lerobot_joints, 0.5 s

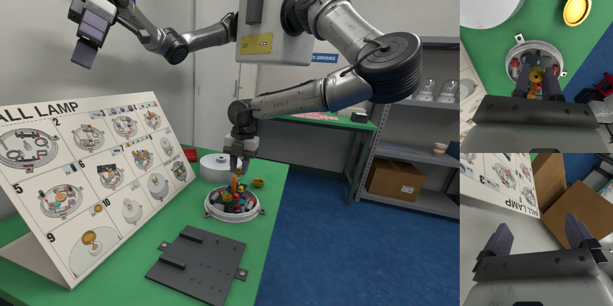R joints 67 -12 -49 55 49 -69 41, 661 186 402, 34 55 -76, -24 83 50, 94. L joints 35 61 -82 121 45 -70 106, 306 281 99, 0 0 -100, -64 77 0, 25. Torso joints 560. Base. Camera 654 778 380, -50 -79 -36, -86 51 7
{"right_j1.pos": 67.1, "right_j2.pos": -11.6, "right_j3.pos": -48.8, "right_j4.pos": 55.3, "right_j5.pos": 48.5, "right_j6.pos": -69.1, "right_j7.pos": 41.4, "right_grip.pos": 100, "left_j1.pos": 34.8, "left_j2.pos": 60.8, "left_j3.pos": -81.6, "left_j4.pos": 120.8, "left_j5.pos": 45.0, "left_j6.pos": -70.4, "left_j7.pos": 105.7, "left_grip.pos": 26, "t1.pos": 560.3, "forward.pos": 0.0, "left.pos": 0.0, "turn_left.pos": 0.0}

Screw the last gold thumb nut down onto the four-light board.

{"right_j1.pos": 67.1, "right_j2.pos": -11.6, "right_j3.pos": -48.8, "right_j4.pos": 55.3, "right_j5.pos": 48.5, "right_j6.pos": -69.1, "right_j7.pos": 41.5, "right_grip.pos": 100, "left_j1.pos": 33.4, "left_j2.pos": 60.3, "left_j3.pos": -82.0, "left_j4.pos": 118.8, "left_j5.pos": 43.8, "left_j6.pos": -68.6, "left_j7.pos": 105.2, "left_grip.pos": 23, "t1.pos": 560.4, "forward.pos": -0.1, "left.pos": -0.1, "turn_left.pos": 0.0}
